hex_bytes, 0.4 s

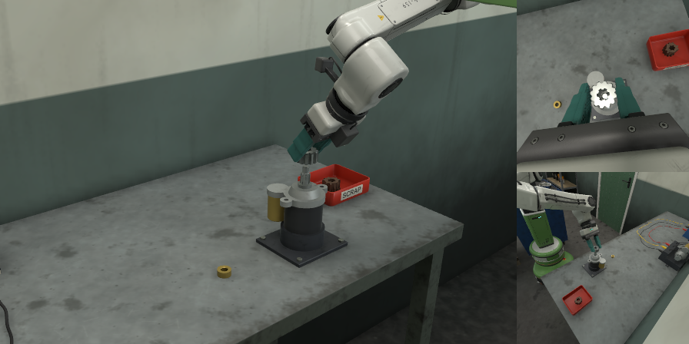R 93 411 1055, -42 77 48, 76 0 66, 40. Camera 606, 1 40 92, 100 -2 0

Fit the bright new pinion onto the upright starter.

7E380F82180080780BFE7
